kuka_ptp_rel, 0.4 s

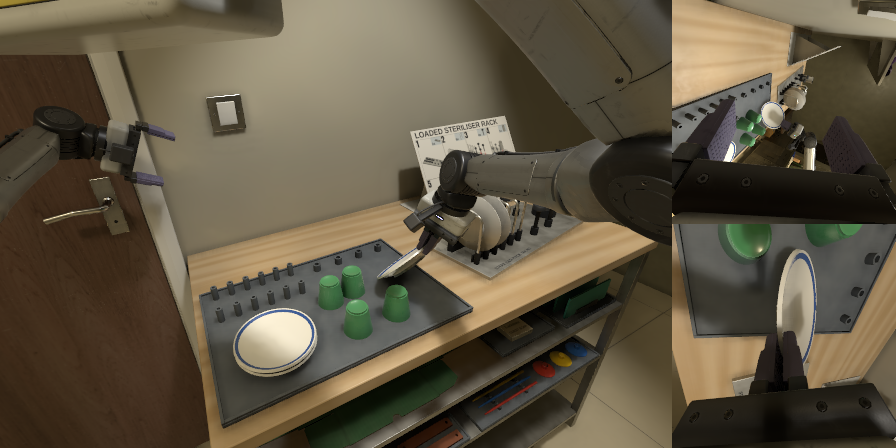R joints -17 46 -18 109 51 -59 47, 305 -319 129, 16 33 -93, 42 83 37, 4. L joints -33 0 25 136 69 -72 21, 276 248 310, 65 -61 -45, 24 -39 89, 94. Torso joints 621. Base. Camera -296 -303 474, 86 25 -45, 25 -97 -6

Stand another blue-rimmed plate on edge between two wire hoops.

R: PTP_REL {A1 2.62, A2 2.07, A3 1.21, A4 4.84, A5 -4.53, A6 -14.09, A7 12.69}
R: GRIP(0.0)
L: PTP_REL {A1 -0.02, A2 -0.11, A3 -0.12, A4 0.00, A5 -0.10, A6 0.04, A7 -0.03}
